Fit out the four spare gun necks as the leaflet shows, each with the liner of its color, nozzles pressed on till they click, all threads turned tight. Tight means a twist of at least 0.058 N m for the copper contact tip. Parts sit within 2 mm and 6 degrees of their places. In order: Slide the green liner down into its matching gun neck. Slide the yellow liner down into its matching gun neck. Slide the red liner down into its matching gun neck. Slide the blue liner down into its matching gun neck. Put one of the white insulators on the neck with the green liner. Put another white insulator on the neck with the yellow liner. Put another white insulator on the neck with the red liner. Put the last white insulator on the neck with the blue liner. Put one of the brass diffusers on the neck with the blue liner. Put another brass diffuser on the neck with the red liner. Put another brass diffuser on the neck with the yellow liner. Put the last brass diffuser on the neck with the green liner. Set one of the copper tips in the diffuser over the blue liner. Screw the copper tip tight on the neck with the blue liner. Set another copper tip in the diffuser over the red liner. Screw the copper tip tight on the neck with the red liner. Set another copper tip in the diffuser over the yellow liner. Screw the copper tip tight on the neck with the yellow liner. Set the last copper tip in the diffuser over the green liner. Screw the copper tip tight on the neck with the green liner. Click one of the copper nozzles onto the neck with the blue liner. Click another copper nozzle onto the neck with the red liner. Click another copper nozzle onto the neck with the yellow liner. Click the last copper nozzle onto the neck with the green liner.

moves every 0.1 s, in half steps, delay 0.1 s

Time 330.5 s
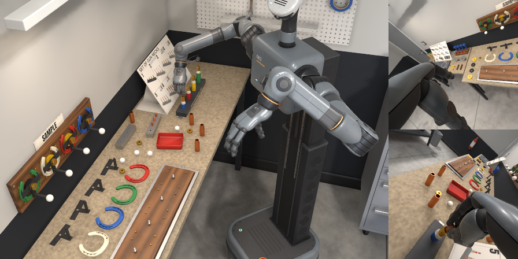C539 R477836741500600500470500404000t515537622i524555625m506547621r487542557e561750758 L536726507500600500590500544096t517513622i529394623m506393625r482393621e629734516

R504500496501590501500
R504500496500576503500t507517494i499487495m500497499e552488496
R503500494500568503500e563534481
R500498494500566503500e580594454
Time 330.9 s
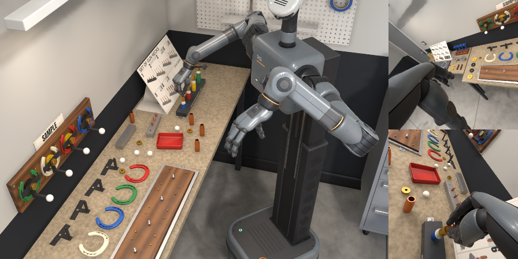C539 R478836741500600500416500446000t515538622i524556625m506547621r486543556e575745758 L536726507500600500590500544096t517513622i529394623m506393625r482393621e629734516

R500498494503570503500e576628428
R500498494503574503500
R498498496501586501500
R497498497501598501500i499485494m500496498
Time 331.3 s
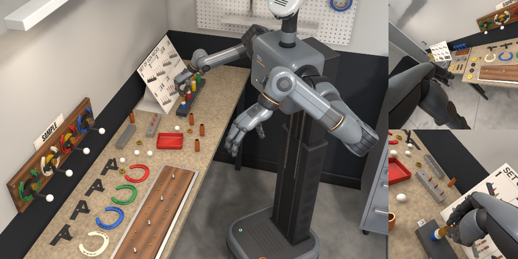C539 R478836741500600499400499495000t516538622i524556625m506546621r486543556e590768745 L536726507500600500590500544096t517513622i529394623m506393625r482393621e629734516

R497498497503604500500
R499498499503606500500
R499498499503608500500e439572412
R499498499503608500500e424548450
